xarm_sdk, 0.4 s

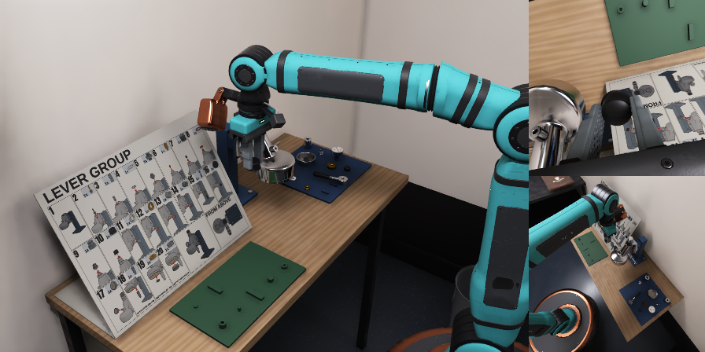R 529 351 240, -2 3 -100, -34 94 4, 30. Base. Camera -399 919 906, 70 -45 -55, -55 -84 -1
arm.set_servo_cartesian([528.9, 351.1, 240.1, 177.9, -0.6, -160.3])
arm.set_gripper_position(234)
base.move(0.0, 0.0, 0.0)

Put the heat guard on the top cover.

arm.set_servo_cartesian([595.6, 305.0, 333.6, 177.2, 0.4, -159.7])
arm.set_gripper_position(3)
base.move(-0.1, 0.0, 0.0)
